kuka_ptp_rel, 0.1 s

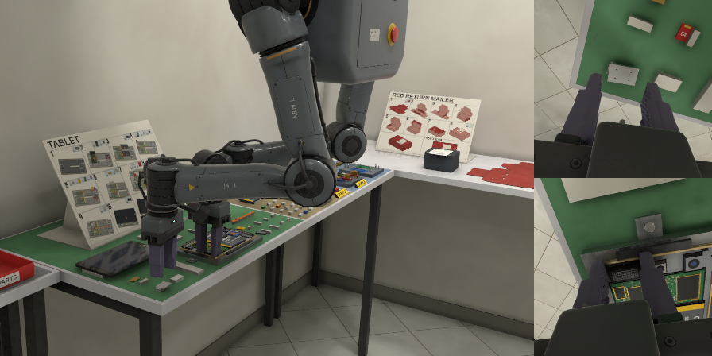R joints 2 -2 -51 85 -15 -88 -25, 282 80 32, 0 0 -100, 100 2 0, 33. L joints -21 -9 23 112 -67 -90 53, 262 269 54, 0 0 -100, 17 -98 0, 40. Torso joints 638. Base. Camera -557 1192 583, 50 -83 -26, -85 -53 3

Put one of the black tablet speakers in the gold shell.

R: GRIP(33.2)
